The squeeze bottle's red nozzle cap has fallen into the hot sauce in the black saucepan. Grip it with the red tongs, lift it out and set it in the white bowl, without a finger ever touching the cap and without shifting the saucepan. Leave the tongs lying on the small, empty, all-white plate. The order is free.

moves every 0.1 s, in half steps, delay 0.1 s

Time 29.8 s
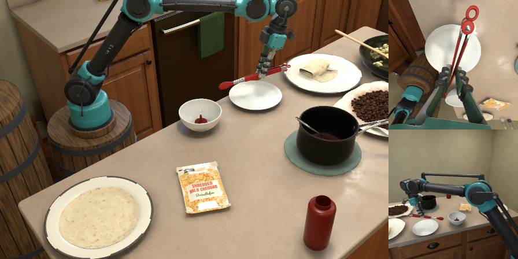C539 R553718602469595490530500404012

R514526512499500508500
R503510505
hold
hold
hold
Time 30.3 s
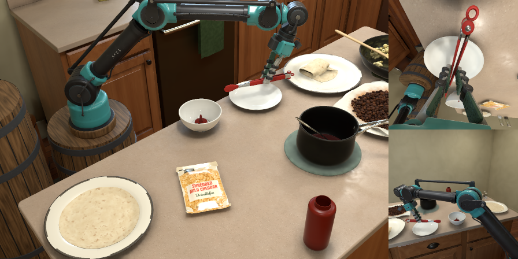C539 R557725605462592488530500405012

hold
hold
R499494498
hold
hold
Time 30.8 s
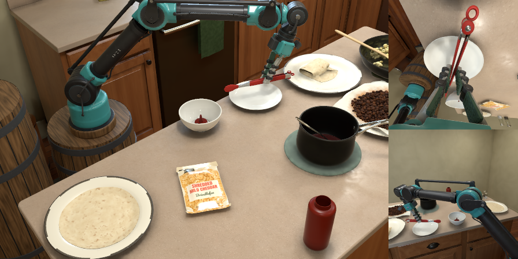C539 R557725604463592489530500405012

R496496501498498501500
hold
R497500502
R497504502
R497512502498498501500
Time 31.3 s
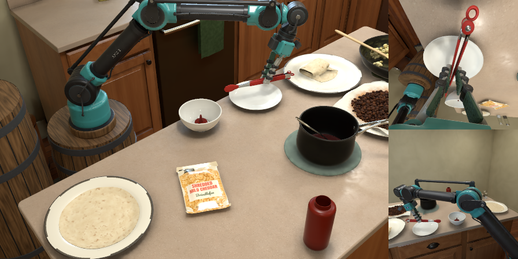C539 R557726604462592488531500405012

R496518501
R497524500
R498528497
R499524498
R497518500
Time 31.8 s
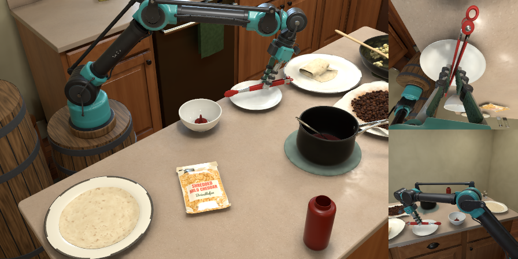C539 R557732604462591487532500405012

R497510500
R497506500
hold
R498498501
hold
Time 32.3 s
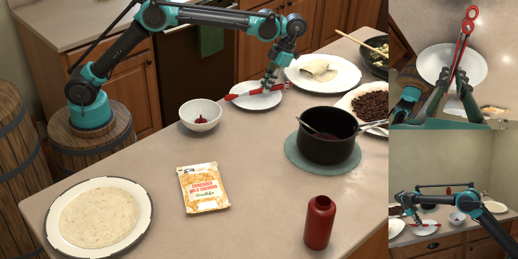C539 R557736604461591487532500405012

hold
R498498501502502499540
R500496500502502496540
R499490498500502497540
R497482500500500500540
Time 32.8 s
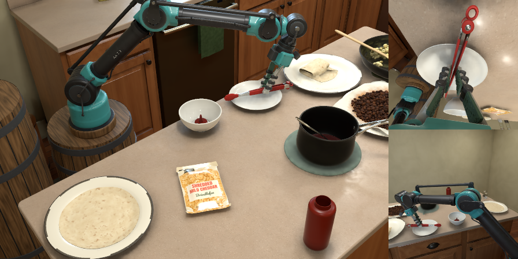C539 R557736604462592488531500405012

R496468501500500500540
R492454503500500500535
R485438503
R480430502
R475428503
